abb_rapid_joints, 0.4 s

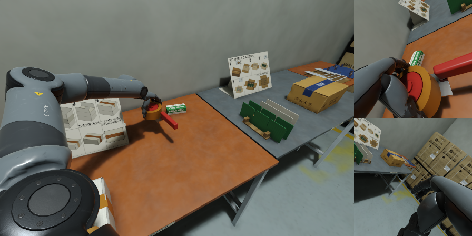R joints -19 72 31 129 59 -59 28, 521 -436 1144, 33 -2 -94, 94 -1 33, 96, tips 21 -14 122, 28 99 125, 6 103 125, -18 103 121. L joints 70 92 -94 79 104 -26 4, 612 590 964, 4 1 -100, -100 -8 -4, 96, tips 17 9 122, 30 -111 119, 6 -110 124, -18 -108 120. Torso joints 687. Base. Head 37 37. Camera 121 53 1455, 64 47 -61, 60 -80 0
T_ROB_R: MoveAbsJ [-18.5,71.6,31.3,128.8,59.2,-59.5,27.8], vmax, fine, tool0;
T_ROB_R: g_MoveTo 96.0;
T_ROB_R: Set_thumb [20.7,-13.5,121.9];
T_ROB_R: Set_index [28.3,98.9,125.1];
T_ROB_R: Set_middle [5.6,102.9,124.8];
T_ROB_R: Set_ring [-17.6,102.7,121.0];
T_ROB_L: MoveAbsJ [69.8,91.6,-94.2,78.9,104.4,-26.3,4.1], vmax, fine, tool0;
T_ROB_L: g_MoveTo 96.0;
T_ROB_L: Set_thumb [16.8,9.1,122.4];
T_ROB_L: Set_index [29.7,-111.1,119.0];
T_ROB_L: Set_middle [5.6,-109.5,124.1];
T_ROB_L: Set_ring [-18.1,-107.7,120.0];
Set_torso [686.5];
Set_base [0.0,0.0,0.0];
Set_head [36.6,37.3];

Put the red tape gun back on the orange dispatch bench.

T_ROB_R: MoveAbsJ [-18.6,71.5,31.4,128.8,59.3,-59.5,27.7], vmax, fine, tool0;
T_ROB_R: Set_thumb [20.3,-13.0,122.1];
T_ROB_R: Set_index [28.3,98.7,125.6];
T_ROB_R: Set_middle [5.6,102.5,124.4];
T_ROB_R: Set_ring [-17.1,103.0,121.0];
T_ROB_L: MoveAbsJ [60.1,82.9,-93.5,71.7,105.8,-17.0,2.2], vmax, fine, tool0;
T_ROB_L: g_MoveTo 87.9;
T_ROB_L: Set_thumb [18.4,-24.8,125.4];
T_ROB_L: Set_index [32.7,-93.1,124.0];
T_ROB_L: Set_middle [1.6,-88.5,126.1];
T_ROB_L: Set_ring [-17.9,-107.7,120.0];
